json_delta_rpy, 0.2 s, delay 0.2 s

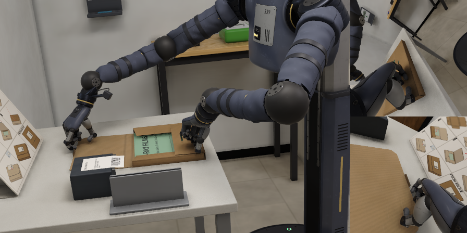R 682 -240 5, -9 -5 -99, 89 45 -11, 30, tips 16 17 106, 15 80 109, 6 44 74, -9 40 66, -21 39 59. L 371 7 18, 31 -6 -95, 16 99 -1, 9, tips 16 -30 103, 18 -63 104, 7 -43 72, -10 -40 65, -22 -39 58. Camera 812 1284 616, -27 -90 -34, -94 32 -9

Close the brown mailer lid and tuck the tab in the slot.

{"right": {"position": {"x": -6.4, "y": 1.4, "z": 24.9}, "rotation": {"roll": 0.6, "pitch": 4.8, "yaw": 0.1}, "grip": 0.15, "thumb": {"thumb_x": 0.1, "thumb_y": 2.3, "thumb_z": 0.1}}, "left": {"grip": 0.13}}
